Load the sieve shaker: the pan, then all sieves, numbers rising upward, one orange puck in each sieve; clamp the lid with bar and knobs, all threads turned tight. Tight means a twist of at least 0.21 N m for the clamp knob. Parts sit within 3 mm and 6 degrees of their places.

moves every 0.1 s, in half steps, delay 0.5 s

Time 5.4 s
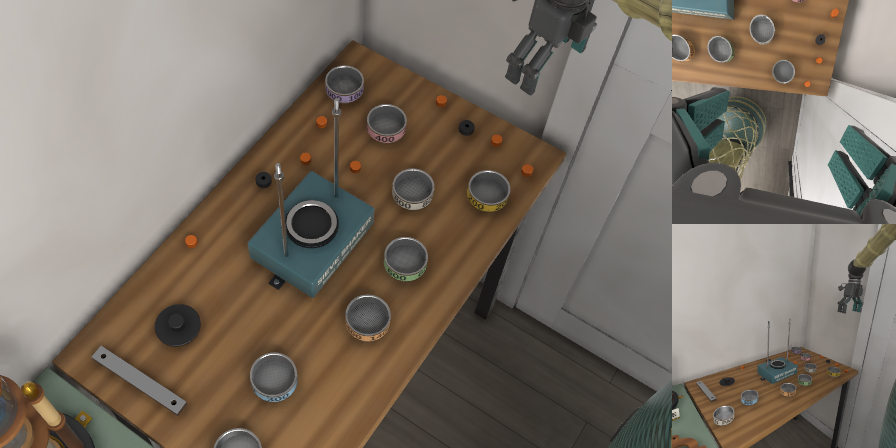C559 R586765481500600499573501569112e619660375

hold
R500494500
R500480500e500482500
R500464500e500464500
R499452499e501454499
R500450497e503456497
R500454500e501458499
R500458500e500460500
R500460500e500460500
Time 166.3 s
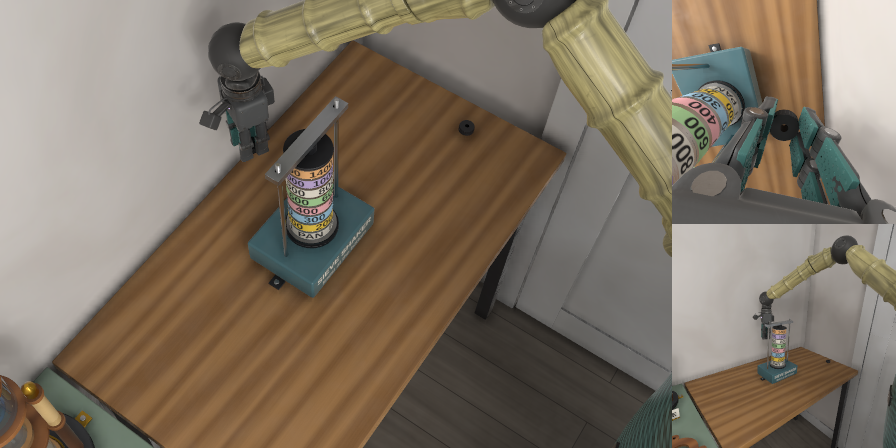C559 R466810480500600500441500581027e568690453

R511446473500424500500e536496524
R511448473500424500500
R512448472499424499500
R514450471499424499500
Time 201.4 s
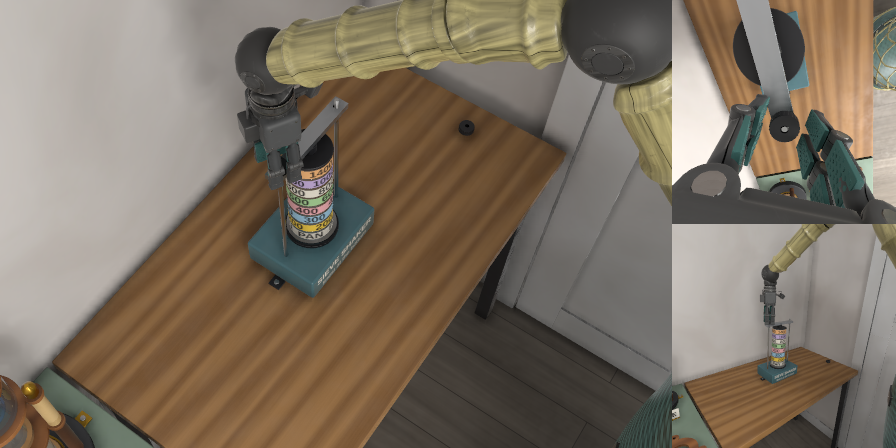C559 R481779445500600500541500409044e571655398

R525464509e530482502
R548470521e541478505
R568476532500500500503e553472510
R587492539e557474520
R591510544500500497504e554480526
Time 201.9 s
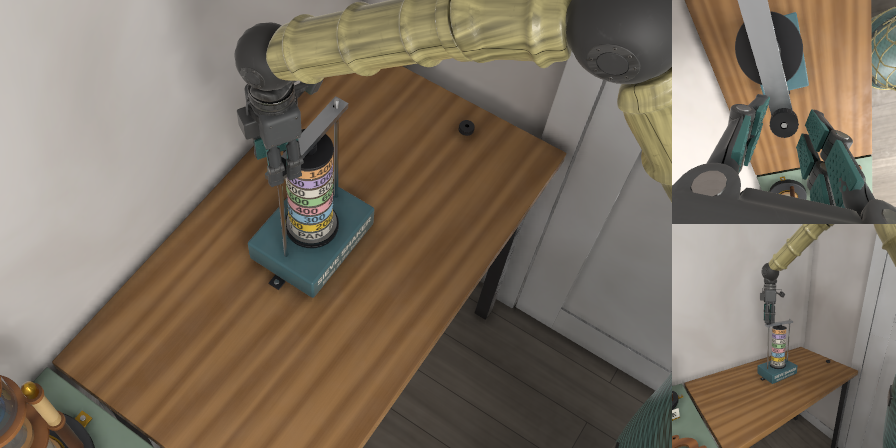C559 R482774445500600500541500409044e574653398

R588528546
R584540548
R581548548500500500500
R576554549
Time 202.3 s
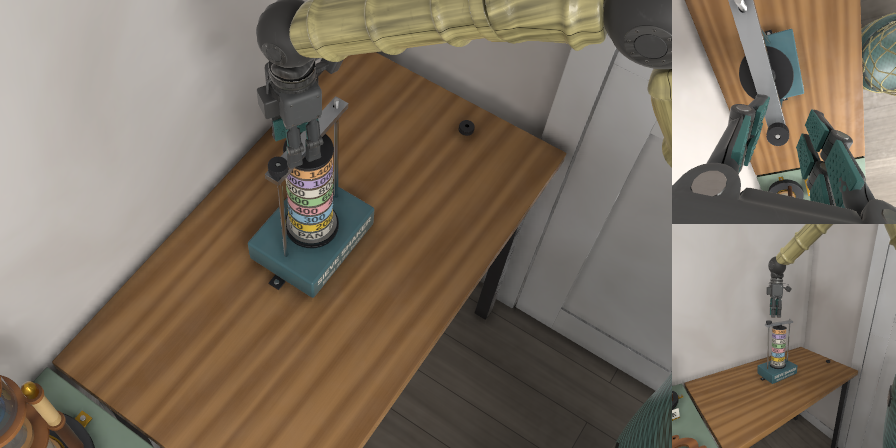C559 R493768450499600500541500409046e585647400

R572558553e518508549
R566560556e515512554
R564562556e510518557
R561564558e505522558
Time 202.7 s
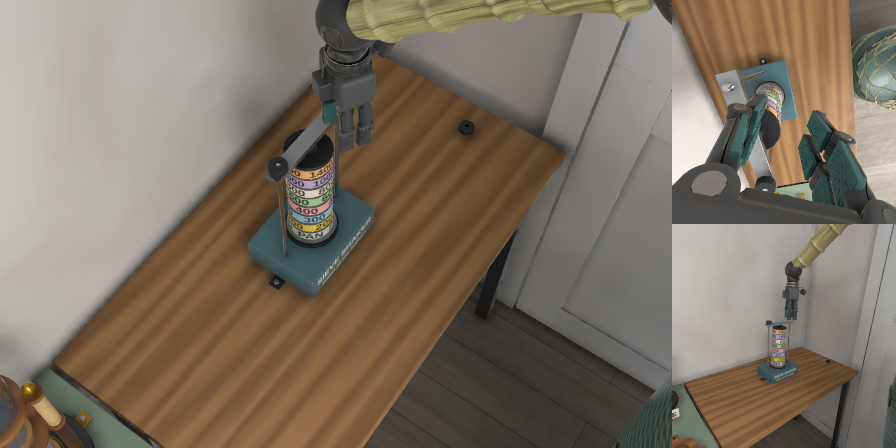C559 R512775461500600500541500409048e593646408

R556566560e504526560
R555566561e503530561
R554566559e503532561
R554566559e504536562
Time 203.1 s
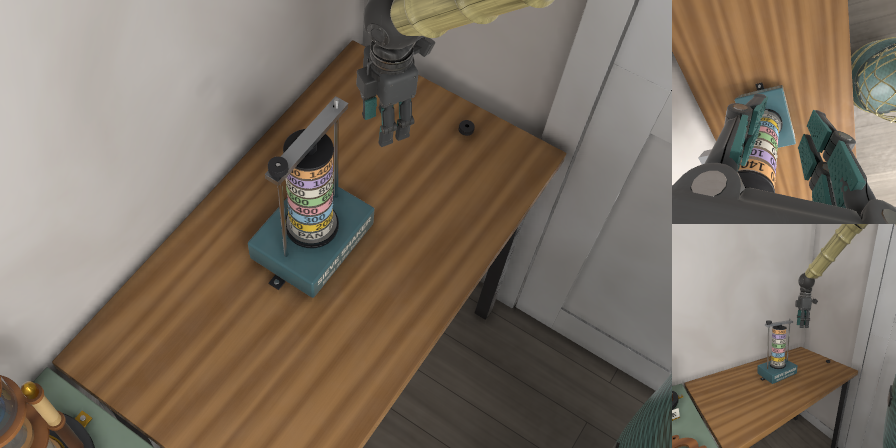C559 R527788472500600499541500409048e597648420

R552566561e505538564
R552568561e505542564
R552568561e508544564
R552570558e510548565
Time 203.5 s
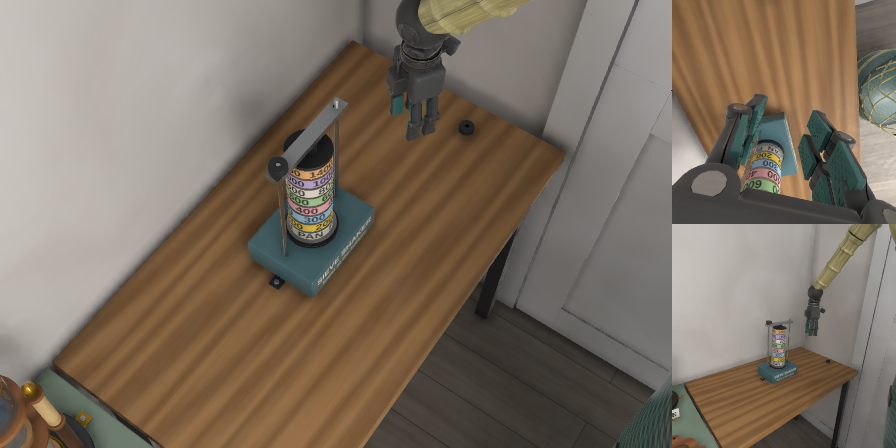C559 R540803486500600499541499409048e598655434

R551568559e511548564
R551568559e512552563
R551568559e515554560
R549570555e517556558
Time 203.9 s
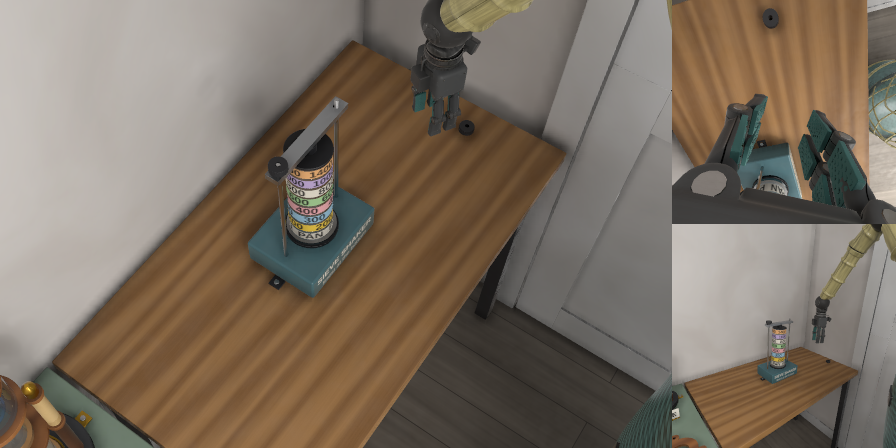C559 R551818499500600499541499409048e600664448

R544564549e514552553
R536556541501500499500e512548544
R525542529
R515532516
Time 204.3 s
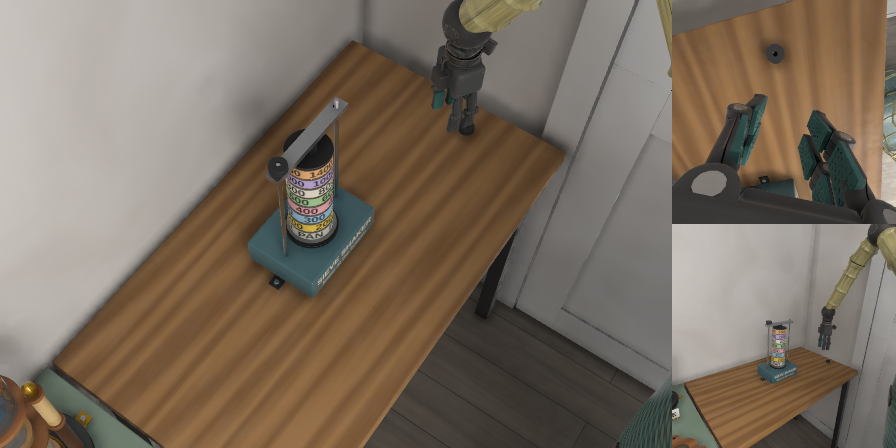C559 R562833513500600499541499409048e603676463

R507516507
hold
hold
hold
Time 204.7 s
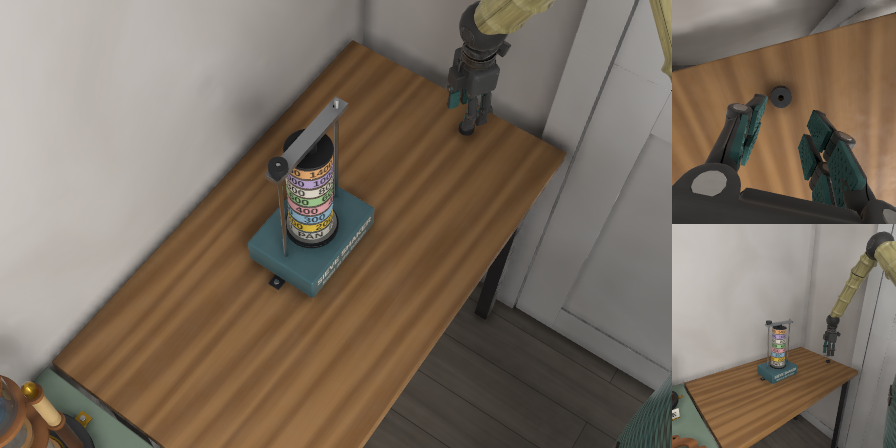C559 R571847523501600499541499409048e606686473

R499522496
R497546494500500500497
R497550497
R497536500501500501473
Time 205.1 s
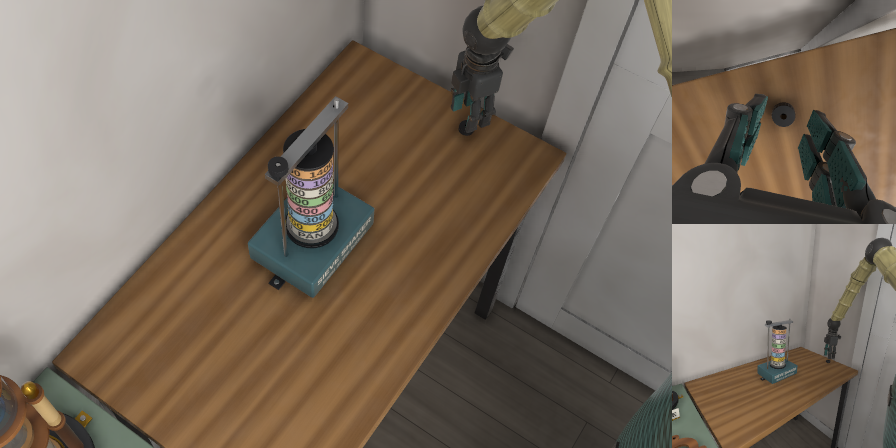C559 R572850525500600500541500409048e606688474

R500516497
R500502497
hold
R500498500
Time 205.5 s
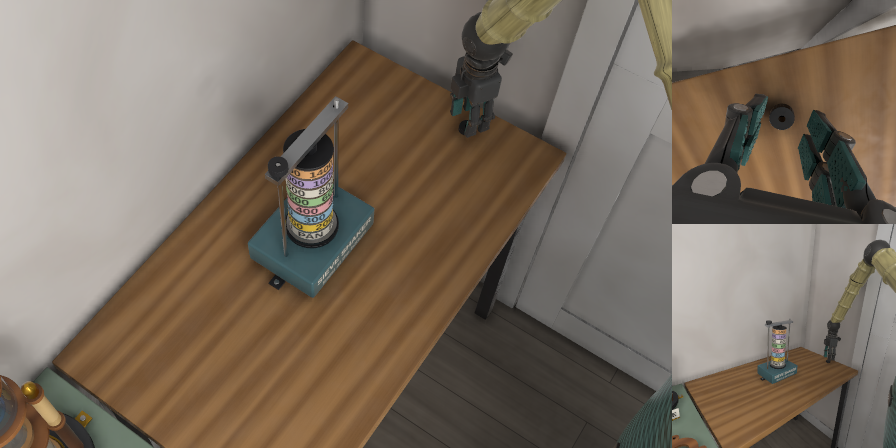C559 R572856524501600500541499409045e603693477

R497486497
R492468494
R481448488
R469436479500496500500e499456470
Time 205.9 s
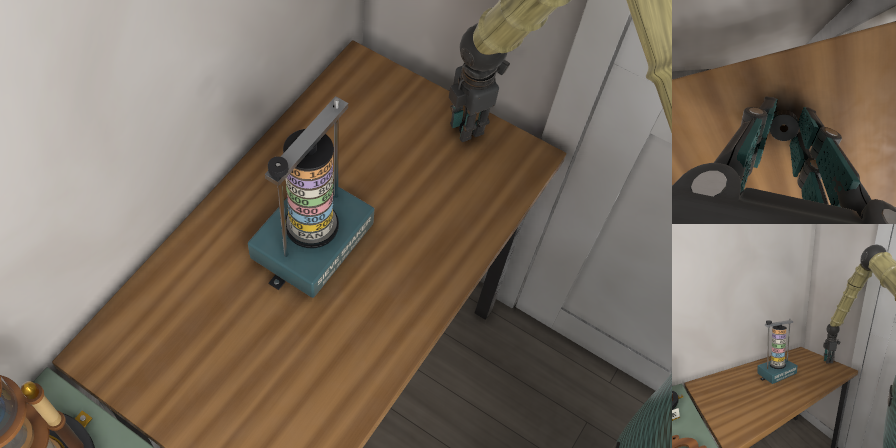C559 R572860524500600500541500409027e602695477

R457424472499486499500e501450463
R449416469499474499500e504446458
R444414467500456500500e514448462
R444416464500442500500e528454471
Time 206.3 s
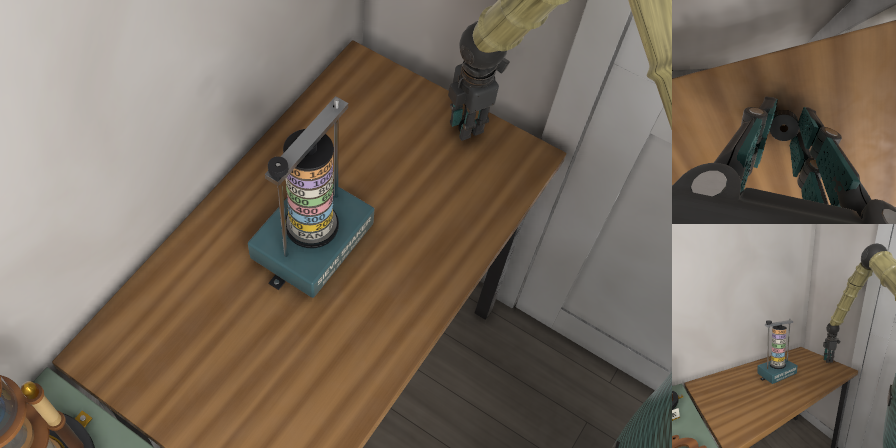C559 R570855524500600500541500409027e602690474

R447420467499430499500
R449424469499424499500
R448424472499424499500
R447424470497424500500e550484500
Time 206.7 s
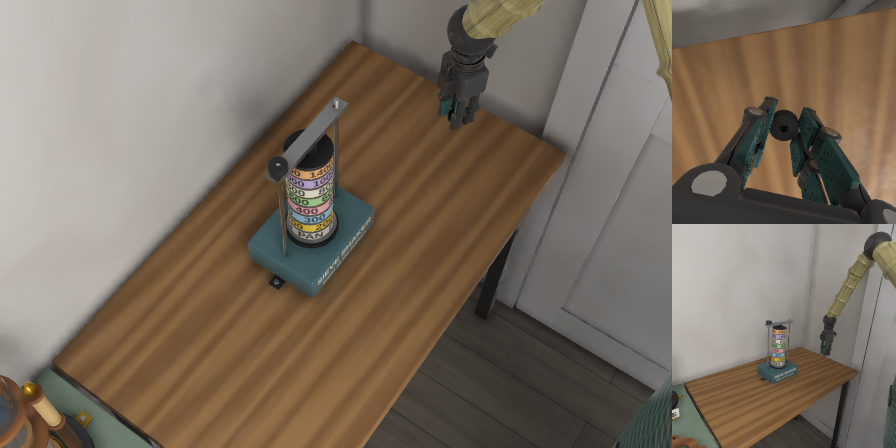C559 R562841519500600500550500413027e603682468

R447424470499424501500e551492507
R449426469500422500500e545496507
R449426469499422499500
R449426469499422499500
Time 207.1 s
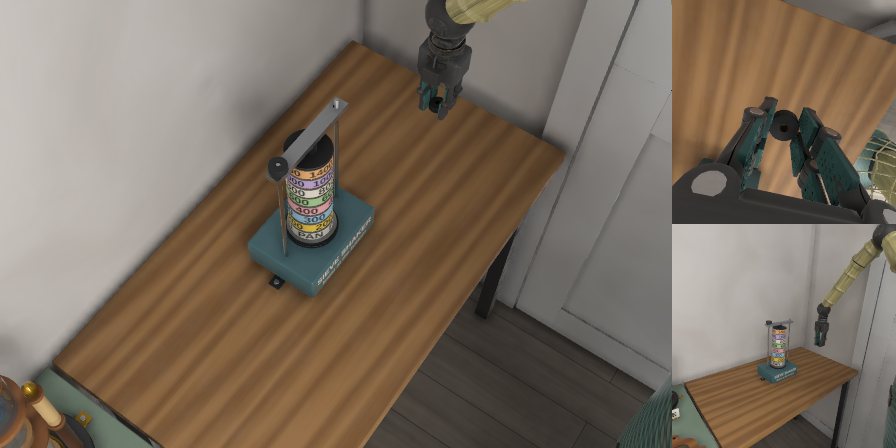C559 R549822511500600500589500455027e611671462

R446424469499424501500e531506512
R447426467499424501500e526510516
R447428467500422500500e517512515
R446428466500422500500e507514513
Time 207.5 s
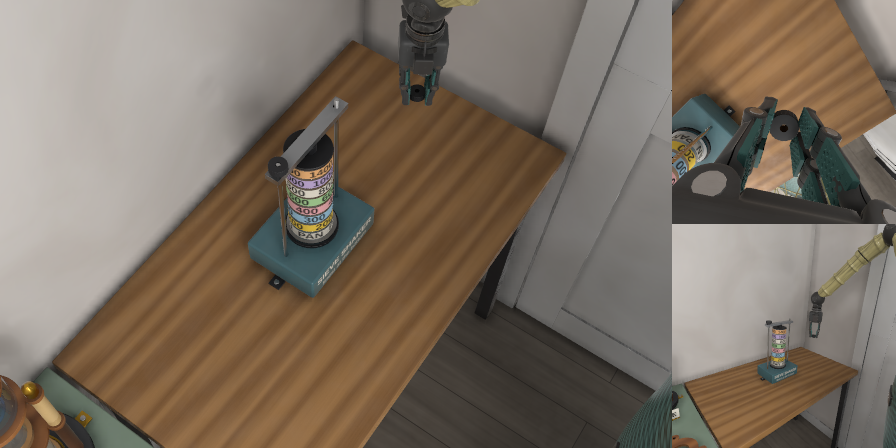C559 R538805504500600500599500512027e621670463

R442432462499424499500e497514511
R439432459499428499500e486512511
R435440454500436500500
R433452450499448501500
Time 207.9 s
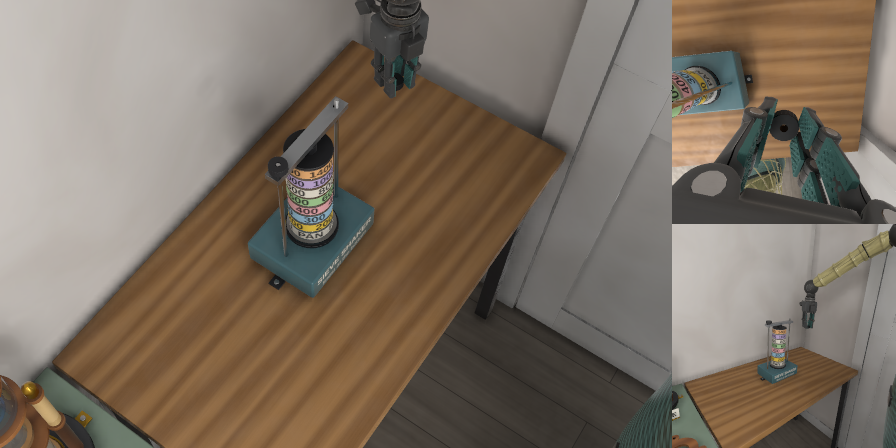C559 R527789498500600500576500565027e626671465

R438474449499466501500
R443494452500482500500
R456512462500492500500
R471520472
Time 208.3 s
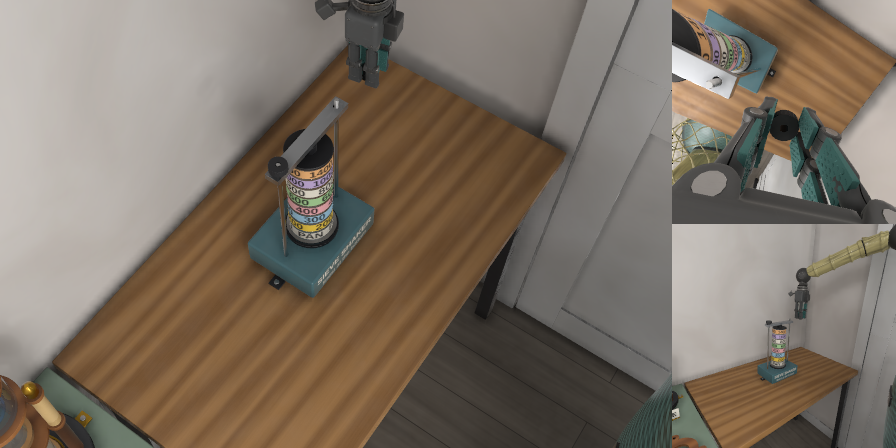C559 R514774490500600500530499595027e623673467

R488514487
R499504496
Re507506507
hold
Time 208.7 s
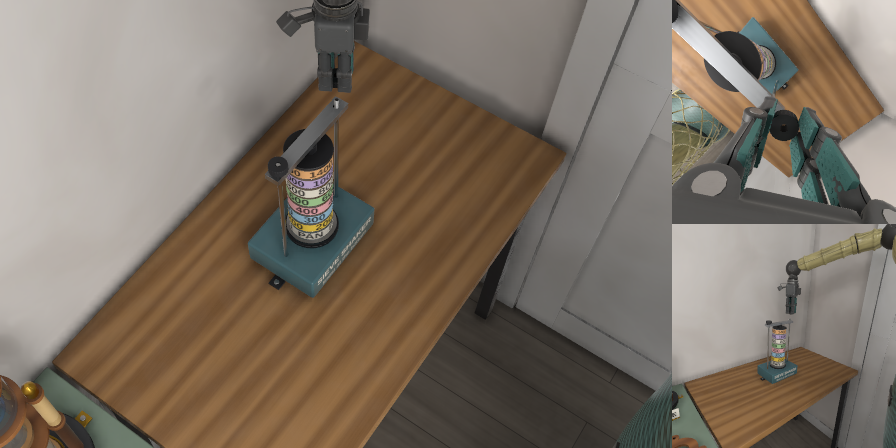C559 R503769480501600500509500600027e615673464

hold
R510500499
R520502498
R524502496
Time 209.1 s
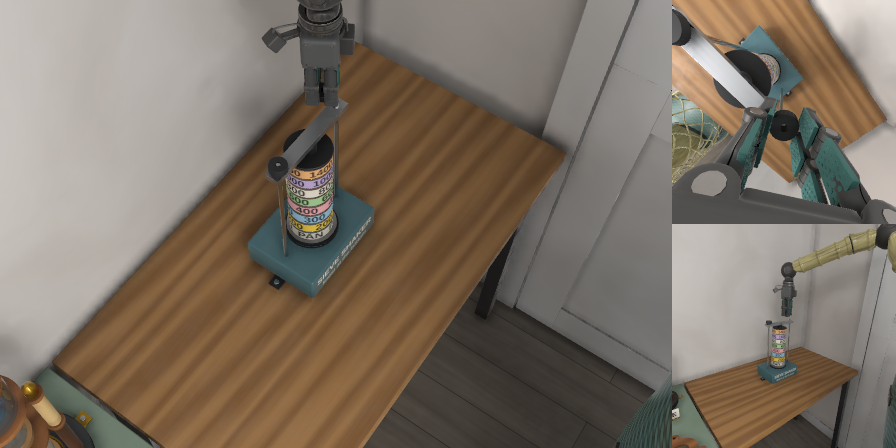C559 R499772477500600500508500600027e611673464

R521504496500498500500
R513508499
R504510499
R501512499
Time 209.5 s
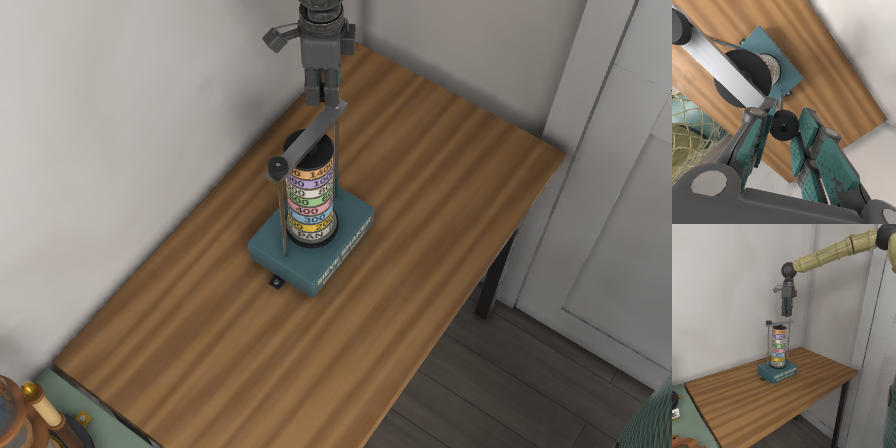C559 R500772477500600500508500600027e613673464

R500514497
R499518499
R499516501
R499508499
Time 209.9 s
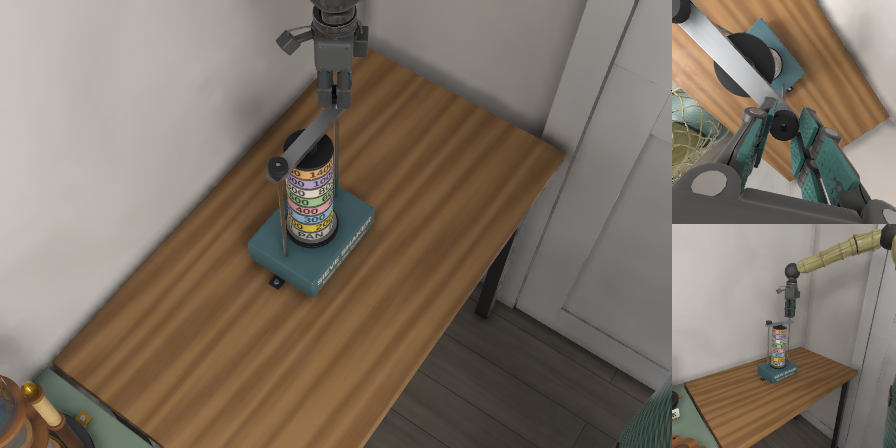C559 R504773477500600500507500600027e616673465

R497510500
hold
hold
R500504500500516500500
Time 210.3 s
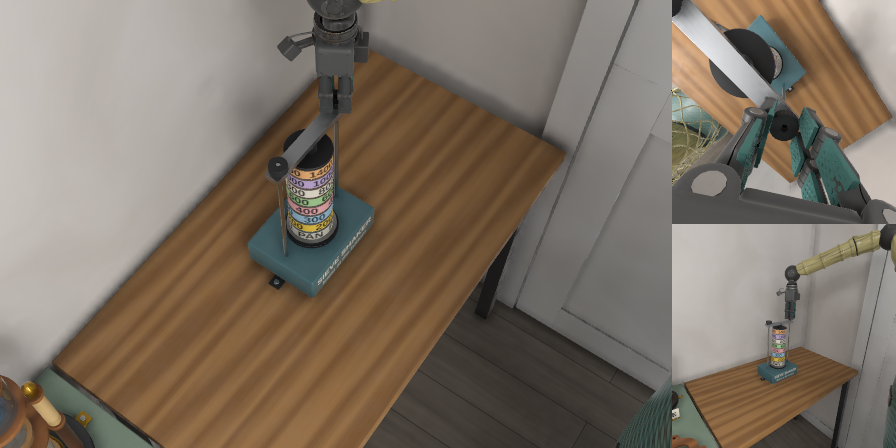C559 R504776476500600500507500600027e615674465

R501502499500536500500e498486486
R501500499501566501500
R501500499501590501500
R500500497501602499500e468456443
R499500499501606499500
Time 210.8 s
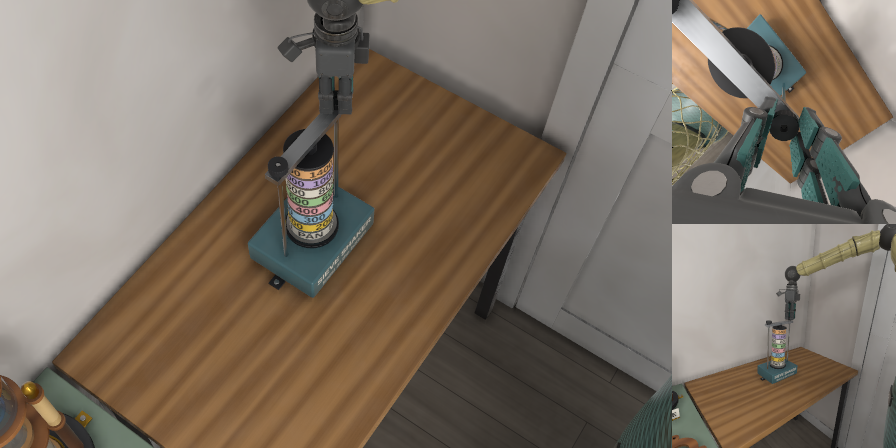C559 R504776476500600500508500600027e615673465

R500498497500606500500
R501498499501606499500e459462431
R501498499501604499500
R501498499500604500500
